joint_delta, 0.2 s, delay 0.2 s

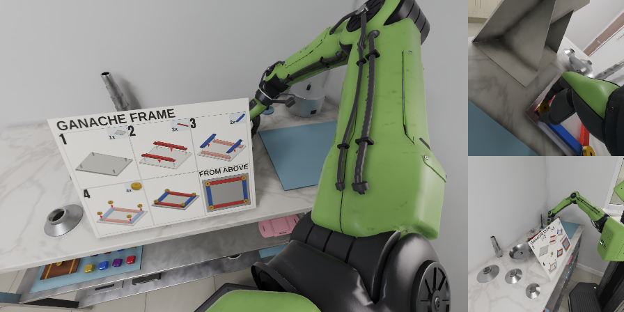R joints -45 127 82 53 70, 478 -392 40, 0 0 -100, 31 95 0, 11, tips 12 28 125, 17 65 125, 7 44 71, -10 42 64. Torso joints 599. Base. Head -38 48. Camera 113 -49 492, 53 -41 -74, -62 -79 0

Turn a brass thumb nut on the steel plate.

R500500500500501508t501495500i500507500m500500499r500500500 B500500500
